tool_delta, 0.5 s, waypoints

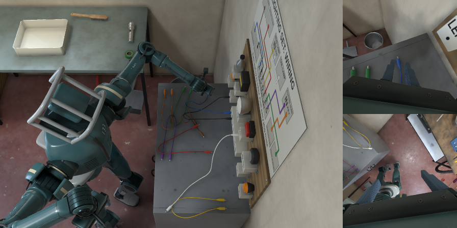R -254 1082 264, 0 100 0, -47 0 -88, 110. L 186 1465 1064, 34 82 46, 81 -1 -58, 27. Base. Camera 2421, -1 85 52, 100 1 0

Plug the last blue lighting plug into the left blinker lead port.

R500500500 L500500511502500497500 B500500500
